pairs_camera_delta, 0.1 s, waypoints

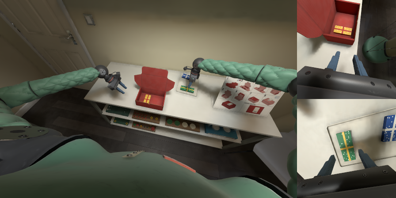R 382 -145 920, 0 58 81, 35 -76 54, 71. L -196 -72 793, 58 53 62, -25 84 -49, 40. Base. Head 12 54. Camera 759, 0 -58 -82

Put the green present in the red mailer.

R: position x=+3 y=+32 z=+45 rotation rx=+0.5 ry=+0.1 rz=+0.6 grip=-1 | L: position x=+0 y=-1 z=+1 | base forward=+0 left=+0 turn_left=+0.0 | head pan=+0.6 tilt=-1.0
